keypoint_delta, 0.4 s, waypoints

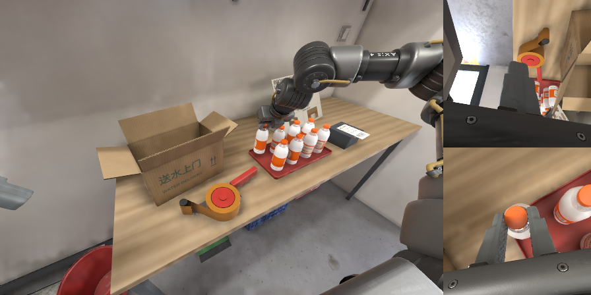R 172 304 535, -10 80 59, 99 0 16, 25. L -263 167 113, 48 87 14, -28 1 96, 0. Base. Head -17 38. Camera 467, 0 61 79, 100 0 0

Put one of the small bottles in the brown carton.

R472361525502499495452499493 L500500499500499501500499501 B500500500
